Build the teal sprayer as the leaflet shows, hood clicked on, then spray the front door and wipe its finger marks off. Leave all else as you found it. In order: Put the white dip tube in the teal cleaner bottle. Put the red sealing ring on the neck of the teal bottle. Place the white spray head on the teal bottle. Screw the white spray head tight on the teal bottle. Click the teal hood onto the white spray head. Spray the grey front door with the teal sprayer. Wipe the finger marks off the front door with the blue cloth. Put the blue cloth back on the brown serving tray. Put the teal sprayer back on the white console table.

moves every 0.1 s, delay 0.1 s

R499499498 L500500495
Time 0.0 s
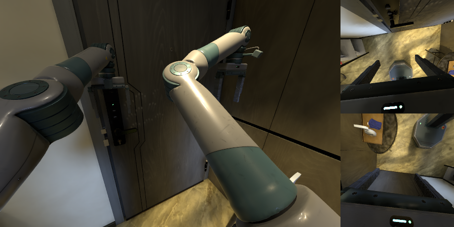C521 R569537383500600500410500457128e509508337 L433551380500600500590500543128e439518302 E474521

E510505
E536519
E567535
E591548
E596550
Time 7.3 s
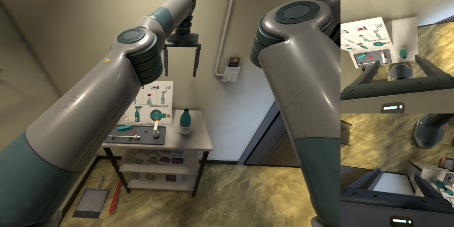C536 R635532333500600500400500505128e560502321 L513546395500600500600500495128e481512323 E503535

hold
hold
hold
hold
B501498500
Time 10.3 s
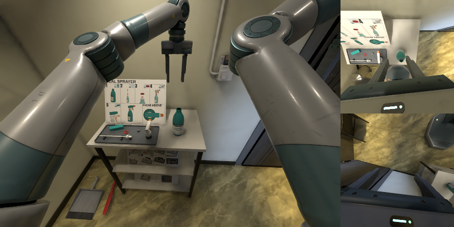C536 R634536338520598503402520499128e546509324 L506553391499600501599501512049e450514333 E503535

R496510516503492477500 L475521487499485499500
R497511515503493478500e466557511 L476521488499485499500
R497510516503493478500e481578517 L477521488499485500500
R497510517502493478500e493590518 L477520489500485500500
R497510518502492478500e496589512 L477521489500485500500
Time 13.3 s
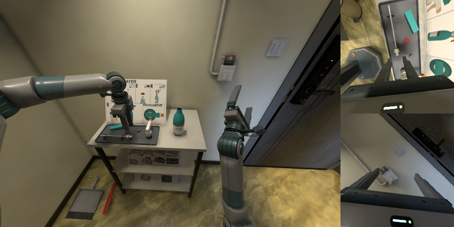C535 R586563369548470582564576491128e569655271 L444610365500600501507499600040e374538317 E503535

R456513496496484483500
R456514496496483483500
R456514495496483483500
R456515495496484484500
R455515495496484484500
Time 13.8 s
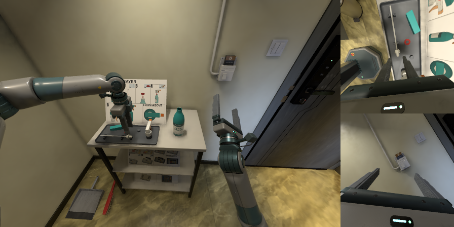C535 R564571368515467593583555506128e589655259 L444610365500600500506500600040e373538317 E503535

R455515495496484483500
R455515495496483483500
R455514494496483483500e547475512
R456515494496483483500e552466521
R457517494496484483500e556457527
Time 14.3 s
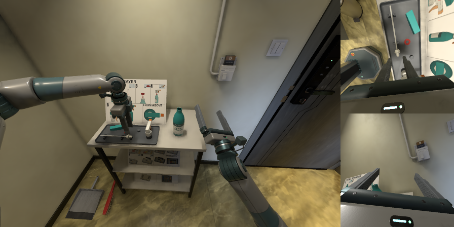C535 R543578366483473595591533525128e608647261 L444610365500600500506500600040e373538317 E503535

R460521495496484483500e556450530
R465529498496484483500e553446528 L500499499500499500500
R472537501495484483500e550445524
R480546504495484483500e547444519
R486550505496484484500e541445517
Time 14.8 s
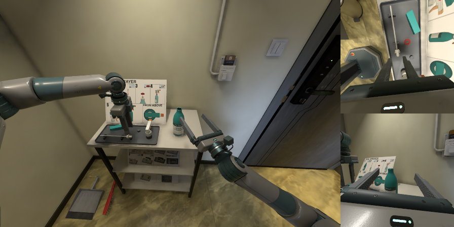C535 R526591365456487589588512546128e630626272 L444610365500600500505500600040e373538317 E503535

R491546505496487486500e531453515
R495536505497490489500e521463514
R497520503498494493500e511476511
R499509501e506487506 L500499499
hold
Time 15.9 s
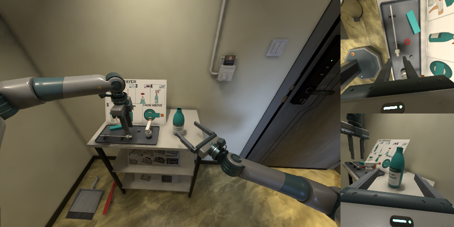C535 R522608367441500580580500559128e639611276 L444610365500600500505500600040e373538317 E503535

hold
hold
R491500509e493496516 L500509500
R482501520500499501500e486496527 L501519501
R476501528e479499532 L501526502
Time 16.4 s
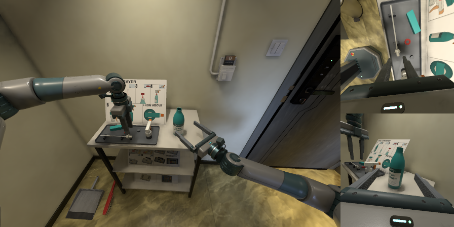C535 R521608369441500581581500559128e638611278 L444611365500600500505500600040e373538317 E503535

R475502529 L501526503500501500500
R478500527 L500523501
R480500524 L500519500
R482499522 L500516499500500500500
R485499519e484495521 L500514499
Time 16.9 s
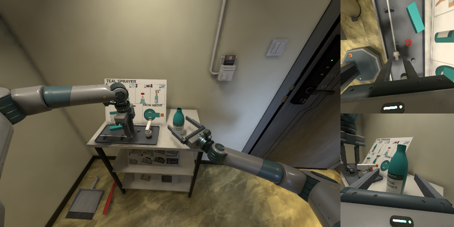C535 R511608381440499580580500560128e629611290 L444622366500600500506500600040e374544318 E503535

R490499512 L500509499
hold
hold
hold
hold
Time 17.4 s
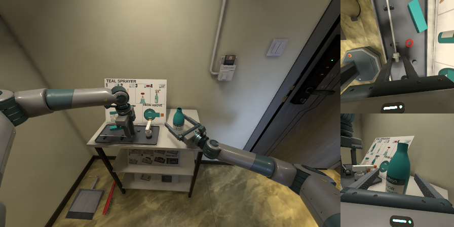C535 R507608386440500580580500560128e625610296 L444625365500600500506500600040e374546319 E503535

R500499499500500500460 L500499499500500500460
R500499499500500500460
R500499499500500500460
R500499499500500500460
R501499499500500500460
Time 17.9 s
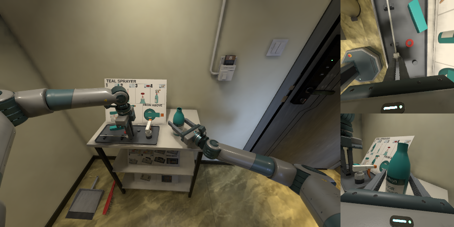C535 R507608386440500580580500560067e625610296 L444625365500600500506500600011e374546319 E503535

R501499499500500500490
R501499499500500500490
R500499499500500500490
hold
hold
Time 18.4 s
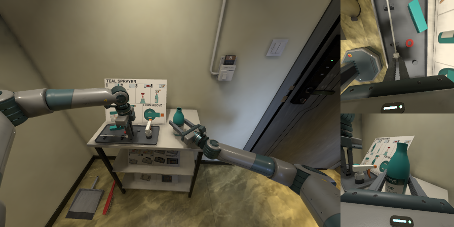C535 R507608386440500580580501560066e625610295 L444625365500600500506500600011e374546319 E503535

L501497499
L501489499
L501479499e502489500
L500470499e502483499
L500466499
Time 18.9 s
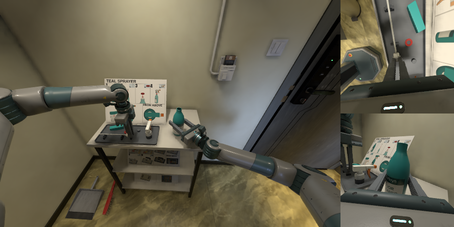C535 R507608386440500580580501560066e625610295 L444621365500600500506500600011e374544318 E503535

L500469499
L500476499
L500486499
hold
hold
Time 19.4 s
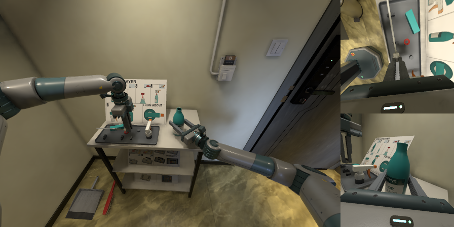C535 R507609386440500580580501560066e625610295 L444611365500600500506500600011e374538317 E503535

hold
L506486500500500497500
L512472501500500493500
L519455503500500488500
L524445503499500484500
L527438504499500482500e500486496
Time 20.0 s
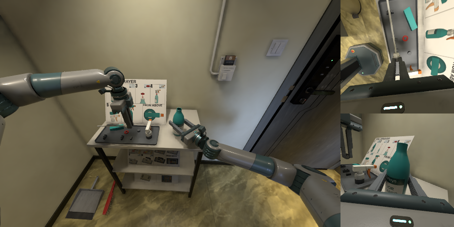C535 R507609386440500580580501560066e625610295 L448603366507600500506500600011e373536317 E503535

L528436503499500482500e502485497
L528436503499500482500e504486499
L528435504499500482500e505490501
L528435504499500481500e507491503
L529436504499500481500e508491503
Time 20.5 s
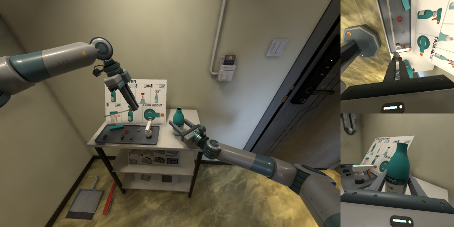C535 R507609386440500580580501560066e625610295 L460574368534594498506500600011e374530315 E503535

L532439504499500479500e508494504
L535444505499500478500
L536452506499500477500
L536462506499500477500
L537472506499499477500
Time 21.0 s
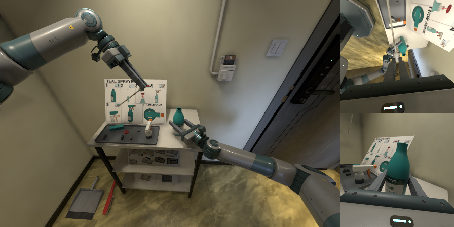C535 R507608386440500580580501560066e625610296 L476546371564576496506500600011e378528318 E503535

L537480506499499476500
L537486507499499476500
L537489506499500476500
L537490506499500476500
L536490506499500477500e508533511
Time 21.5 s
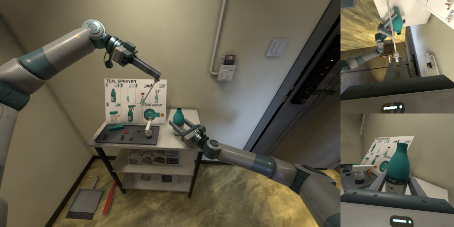C535 R507608386440500580580501560066e625610295 L493538374587549495506500600011e379541322 E503535

L536490506499500477500
L535489506499500477500
L534490506499500477500
L531490506499499478500
L525492504499499482500
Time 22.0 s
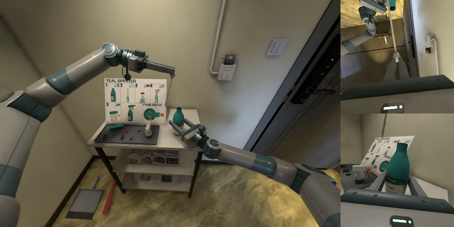C535 R507608386440500580580501560066e625609296 L508534377599516494506500600011e385556327 E503535

L518494503500500487500
L510496501500500493500
hold
hold
hold
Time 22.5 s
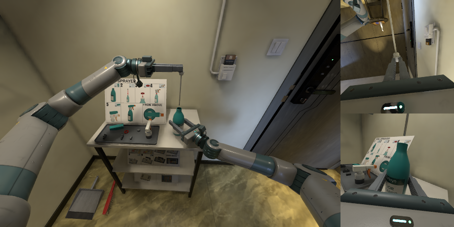C535 R507608385440500580580501560066e625609296 L514532379600501494506500600011e389563329 E503535

hold
L499510498500500499500
L499521497
L499538498
L499549499
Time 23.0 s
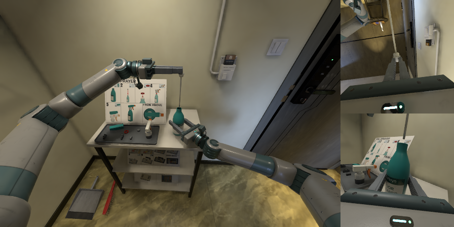C535 R507608386440500580580501560066e625609296 L514535378600500494506500600011e388566329 E503535

L500559499
L500563498e500538491
L500563498
L500558498
L501546499
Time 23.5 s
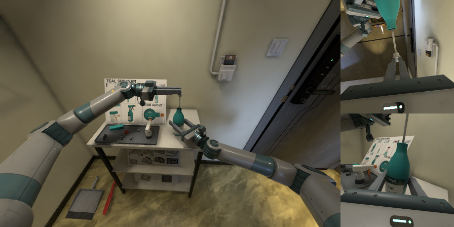C535 R507609386440500580580501560066e625610295 L514561378600499494506500600011e387583325 E503535

L501533499
L501522499
L500516498
L500513499
L500511499
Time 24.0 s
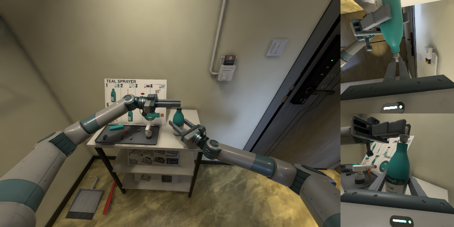C535 R507609386440500580580501560066e625610295 L514577378600500494506500600011e388592322 E503535

L500508499
hold
R500499499
hold
hold
L501499499500500500531
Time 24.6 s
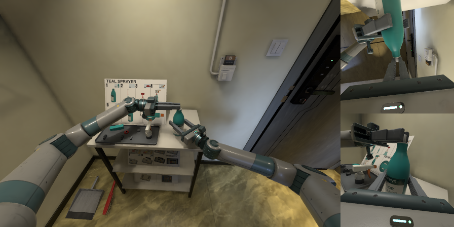C535 R507609386440500580580501560066e625610295 L514580378600500494506500600011e389594321 E503535

hold
hold
hold
L495494499
L487486499
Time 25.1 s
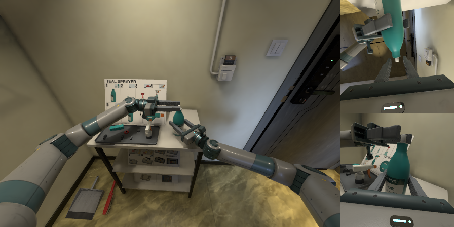C535 R507609386440500580580501560066e625610295 L514580378600500494506500600042e389594321 E503535

L478482500499499503500
L474485500497496507500
L473491501495494511500
L473498501493492515500
L473502501491491517500e471452491
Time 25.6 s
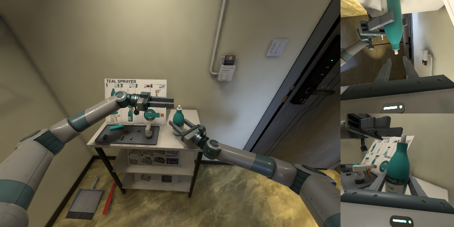C535 R507609386440500580580501560066e625610295 L503575379599511500499506600042e378582318 E503535

L473504500491490518500e474449491
L472505500491490518500e477450490
L472505501491490518500
L472505501491490518500
L472504500491490518500
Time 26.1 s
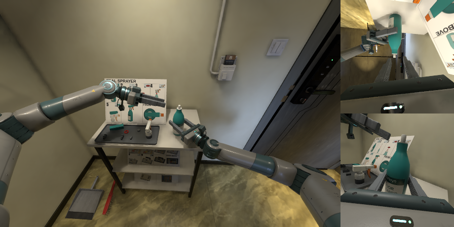C535 R507608386440500580580501560066e625609296 L491577380592538512480517596042e367560314 E503535

L471505499491490519500
L470507499491490519500
L470510499491490519500
L469513499491490518500
L468516500491490518500
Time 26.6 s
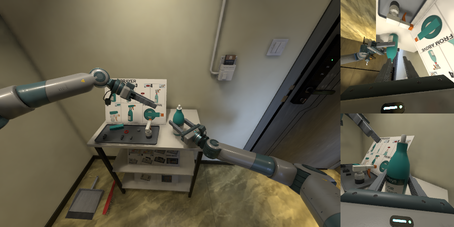C535 R507608386440500580580501560066e625609296 L477581380575564518460522589042e364544310 E503535

L467519499491490518500
L467522499491491519500
L466524498491491519500e507481503
L465526498491490519500e508482504
L464528498491490519500
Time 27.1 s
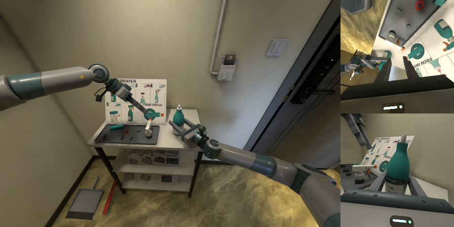C535 R507608386440500580580501560066e625610295 L462592380551584517441520578042e366536310 E503535

L464530497491490518500
L464530497491490518500
L464529497491490518500
L464528497491490519500
L465527497491490518500
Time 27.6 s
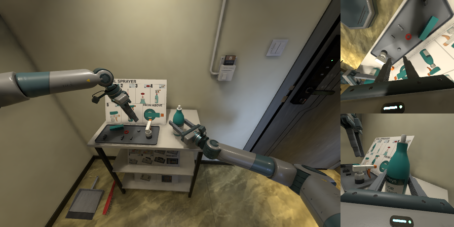C535 R507609386440500580580501560066e625610295 L447604380527596511427513567042e368534311 E503535

L466526497491491518500e518495514
L470523497492492516500e517496513
L477517497494494512500e514497511
L485510497497496508500
L493504498
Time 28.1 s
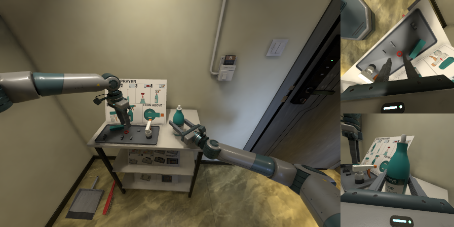C535 R507609386440500580580501560066e625610295 L433615379502600501417501556042e375532316 E503535

L498501499500499502500
hold
hold
L500499499
L499504499
L498512499
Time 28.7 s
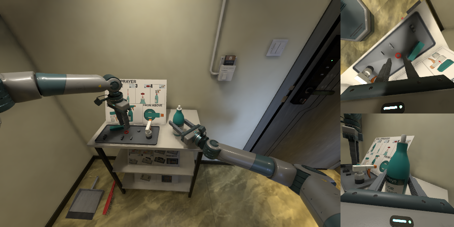C535 R507609386440500580580501560066e625610295 L433616379500600500416500555042e375532317 E503535

L497519499499500500500
L497520500
L498518500
L499516499
L500513499
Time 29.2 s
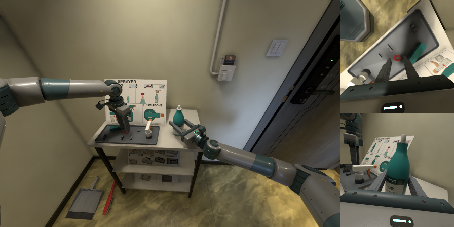C535 R507609386440500580580501560066e625610295 L431623379500600499416501555042e375536318 E503535

L500512499
L501510499
hold
hold
L500499499
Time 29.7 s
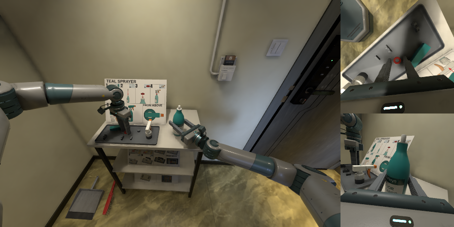C535 R507609386440500580580501560066e625610295 L431629379500600499416501555042e375538319 E503535

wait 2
L500499499500500500493
hold
L500499499500500500493
hold
L500499499500500500493
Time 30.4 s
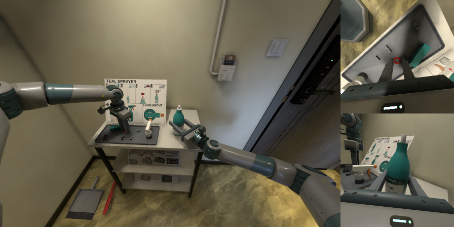C535 R507609386440500580580501560066e625610295 L431629379500600499416501555028e375538319 E503535

hold
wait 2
L501499499501500500493
L501499499501500500504
hold
hold
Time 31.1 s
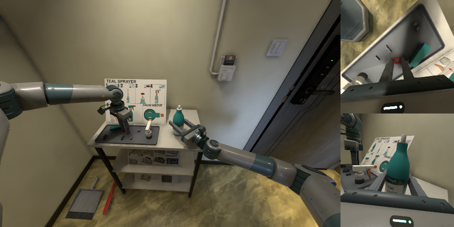C535 R507609386440500580580501560066e625610295 L431629379500600500416500555026e375538318 E503535

hold
hold
L500492499
L500482499
L500470499
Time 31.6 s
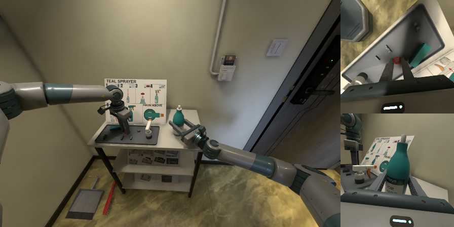C535 R507609386440500580580501560066e625610295 L431628379500600500416500555026e375537318 E503535

L500461499
L501461499e504481498
L501467499
L501478499499500501500
hold
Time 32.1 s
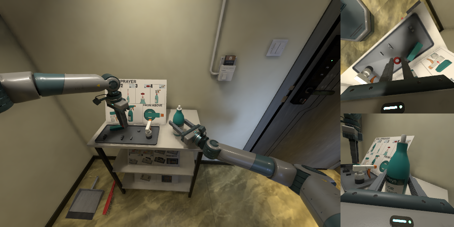C535 R507609386440500580580501560066e625610295 L431614379500600500416500555026e375531316 E503535

hold
hold
L508490499500501500500
L517479499500503500500
L529467499500505500500
